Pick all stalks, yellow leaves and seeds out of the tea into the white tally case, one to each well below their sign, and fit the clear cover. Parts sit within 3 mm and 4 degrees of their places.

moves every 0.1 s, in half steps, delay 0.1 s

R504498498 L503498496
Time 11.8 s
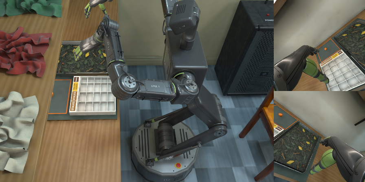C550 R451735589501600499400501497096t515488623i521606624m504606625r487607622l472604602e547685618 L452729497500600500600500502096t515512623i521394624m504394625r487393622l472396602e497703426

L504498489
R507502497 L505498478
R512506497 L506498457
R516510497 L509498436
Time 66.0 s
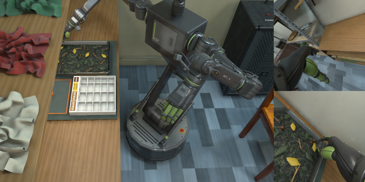C550 R394791594493600498403493478000t532578595i529610621m506540564r491538558l478538554e473716650 L544711406500600500573500569096t515512623i521394624m504394625r487393622l472396602e625705433

R500506491
R497512484
R495514480
R496512482
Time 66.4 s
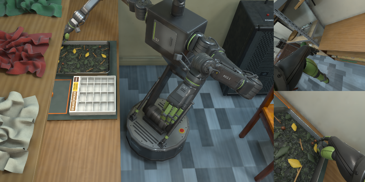C550 R393794591493600498403493478000t532578595i529610621m506540564r491538558l478538554e470717648 L544711406500600500573500569096t515512623i521394624m504394625r487393622l472396602e625705433

R499508489
hold
hold
R501496502
hold
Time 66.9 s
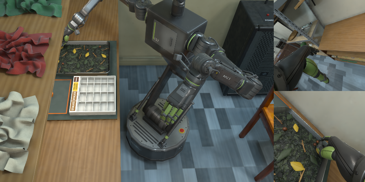C550 R393795590493600498403493478000t532578595i529610621m506540564r491538558l478538554e469717647 L544711406500600500573500569096t515512623i521394624m504394625r487393622l472396602e625705433

R502502499
R502508499
R503510501
hold
hold
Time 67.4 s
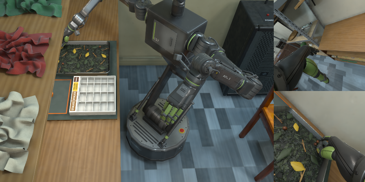C550 R393797590493600498403493478000t532578595i529610621m506540564r491538558l478538554e468718646 L544711406500600500573500569096t515512623i521394624m504394625r487393622l472396602e625705433

hold
R504492498
R507488497
R510490497
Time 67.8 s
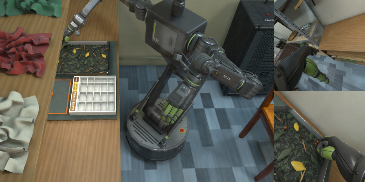C550 R394796590493600498403493478000t532578595i529610621m506540564r491538558l478538554e469717647 L544711406500600500573500569096t515512623i521394624m504394625r487393622l472396602e625705433

R512494497
R511496495
R509496496
R510496497
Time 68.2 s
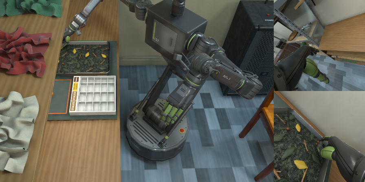C550 R395795589493600498403493478000t532578595i529610621m506540564r491538558l478538554e469717647 L544711406500600500573500569096t515512623i521394624m504394625r487393622l472396602e625705433

R512498497
R511498495
R509498496
R507498497
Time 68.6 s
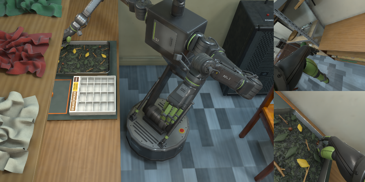C550 R397795588493600498403493478000t532578595i529610621m506540564r491538558l478538554e470717647 L544711406500600500573500569096t515512623i521394624m504394625r487393622l472396602e625705433

R504498500
R503496501
R501490502
R501482506
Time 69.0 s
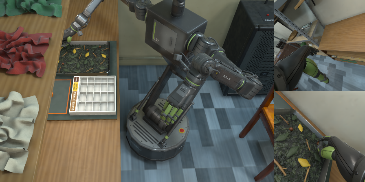C550 R398795588493600498403493478000t532578595i529610621m506540564r491538558l478538554e470717648 L544711406500600500573500569096t515512623i521394624m504394625r487393622l472396602e625705433

R499474512
R497480521
R495492527
R498498519
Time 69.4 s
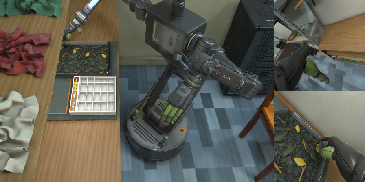C550 R397791592493600498403493478000t532578595i529610621m506540564r491538558l478538554e473716650 L544711406500600500573500569096t515512623i521394624m504394625r487393622l472396602e625705433

R501498506
hold
hold
R498504496
R496512491
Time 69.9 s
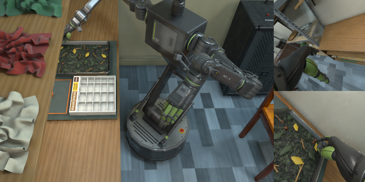C550 R396792592493600498403493478000t532578595i529610621m506540564r491538558l478538554e473716650 L544711406500600500573500569096t515512623i521394624m504394625r487393622l472396602e625705433

R495516489
R496514491
R497506495
R501500497
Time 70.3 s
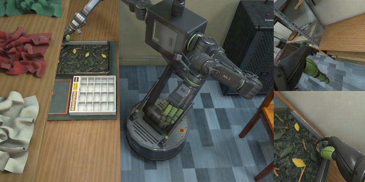C550 R395795590493600498403493478000t532578595i529610621m506540564r491538558l478538554e470717648 L544711406500600500573500569096t515512623i521394624m504394625r487393622l472396602e625705433

hold
R503498501500498500500
hold
hold
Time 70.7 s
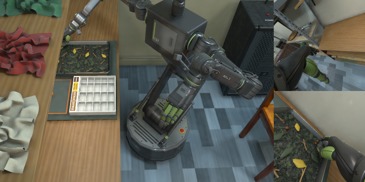C550 R395795590493600498403493477000t532578595i529610621m506540564r491538558l478538554e470717648 L544711406500600500573500569096t515512623i521394624m504394625r487393622l472396602e625705433

hold
R502502499
R502506499
R503510501
R501494502
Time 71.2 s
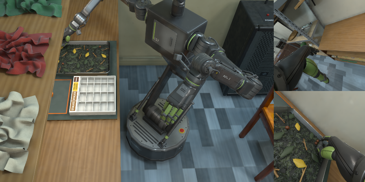C550 R395796590493600498403493477000t532578595i529610621m506540564r491538558l478538554e470717647 L544711406500600500573500569096t515512623i521394624m504394625r487393622l472396602e625705433

hold
hold
hold
hold
hold
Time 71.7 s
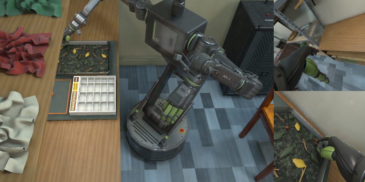C550 R395796590493600498403493477000t532578595i529610621m506540564r491538558l478538554e470717647 L544711406500600500573500569096t515512623i521394624m504394625r487393622l472396602e625705433

R502500499
R502504499
R503508501
hold
hold
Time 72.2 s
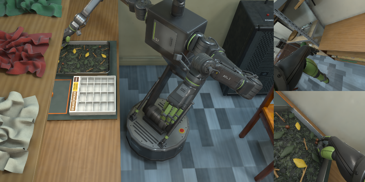C550 R395797590493600498403493477000t532578595i529610621m506540564r491538558l478538554e469717647 L544711406500600500573500569096t515512623i521394624m504394625r487393622l472396602e625705433

hold
R504492498
R505488493501502502500
R507490492
R507494492
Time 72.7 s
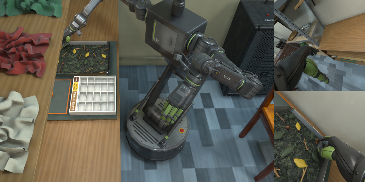C550 R396796589493600499403493478000t532578595i529610621m506540564r491538558l478538554e470717647 L544711406500600500573500569096t515512623i521394624m504394625r487393622l472396602e625705433

R505496493
R505496493
R507496492
R507496492
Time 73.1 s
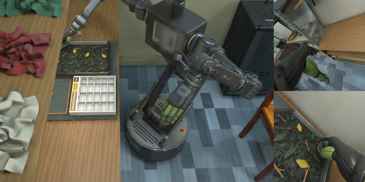C550 R397795588493600499403493478000t532578595i529610621m506540564r491538558l478538554e469717647 L544711406500600500573500569096t515512623i521394624m504394625r487393622l472396602e625705433

hold
hold
R503496501
R501492502
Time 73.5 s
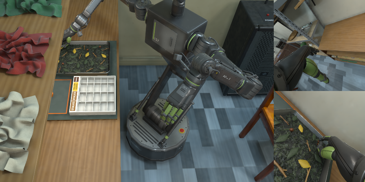C550 R397795587493600499403493478000t532578595i529610621m506540564r491538558l478538554e469717647 L544711406500600500573500569096t515512623i521394624m504394625r487393622l472396602e625705433

R501482506
R500474513
R497480521
R495492527
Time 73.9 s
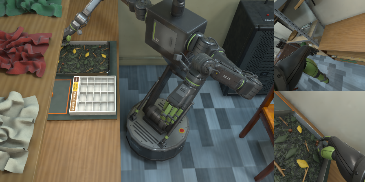C550 R397792589493600499403493478000t532578595i529610621m506540564r491538558l478538554e471716649 L544711406500600500573500569096t515512623i521394624m504394625r487393622l472396602e625705433

R498498519
hold
hold
hold
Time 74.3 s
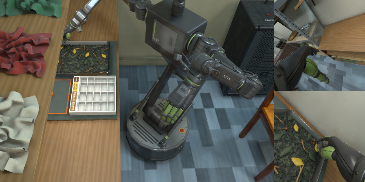C550 R396791592493600499403493478000t532578595i529610621m506540564r491538558l478538554e472716649 L544711406500600500573500569096t515512623i521394624m504394625r487393622l472396602e625705433

R512490492499504498500
R527482483499508498500
R544478468501514497500
R560480454500520496500
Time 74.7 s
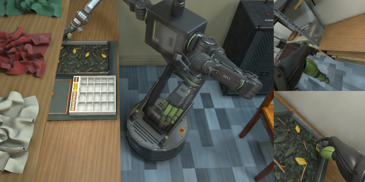C550 R403788587495600499401495486000t532578595i529610621m506540564r491538558l478538554e473716650 L544711406500600500573500569096t515512623i521394624m504394625r487393622l472396602e625705433

R574488441499524494500
R583494432501526493500
R587498427501528493500
R589500427501530493500
